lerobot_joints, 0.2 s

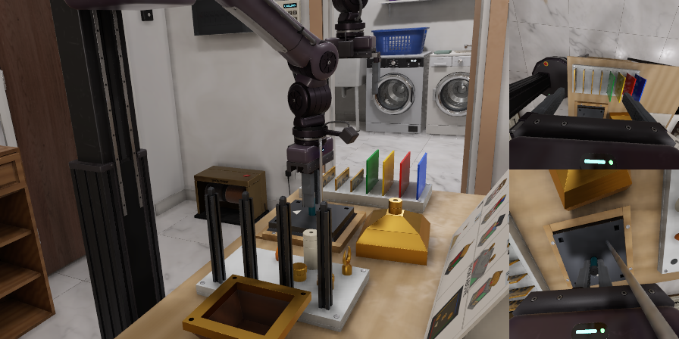R joints 65 -1 -117 60 -55 -9 -19, 433 16 37, 0 0 -100, -13 -99 0, 13. L joints 95 57 -117 107 -67 -4 48, 433 279 227, 0 0 -100, 100 0 0, 110. Torso joints 945. Base. Camera 758 -798 376, -47 83 -29, 88 47 -6
{"right_j1.pos": 65.4, "right_j2.pos": -0.9, "right_j3.pos": -117.2, "right_j4.pos": 59.5, "right_j5.pos": -55.0, "right_j6.pos": -9.0, "right_j7.pos": -19.0, "right_grip.pos": 11, "left_j1.pos": 95.0, "left_j2.pos": 57.3, "left_j3.pos": -117.5, "left_j4.pos": 106.8, "left_j5.pos": -66.8, "left_j6.pos": -4.1, "left_j7.pos": 48.1, "left_grip.pos": 100, "t1.pos": 944.5, "forward.pos": 0.0, "left.pos": 0.0, "turn_left.pos": 0.0}

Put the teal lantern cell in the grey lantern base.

{"right_j1.pos": 64.8, "right_j2.pos": -1.3, "right_j3.pos": -117.5, "right_j4.pos": 58.4, "right_j5.pos": -54.6, "right_j6.pos": -8.8, "right_j7.pos": -19.5, "right_grip.pos": 0, "left_j1.pos": 95.0, "left_j2.pos": 57.2, "left_j3.pos": -117.5, "left_j4.pos": 106.8, "left_j5.pos": -66.8, "left_j6.pos": -4.0, "left_j7.pos": 48.0, "left_grip.pos": 100, "t1.pos": 944.5, "forward.pos": -0.1, "left.pos": 0.0, "turn_left.pos": 0.0}
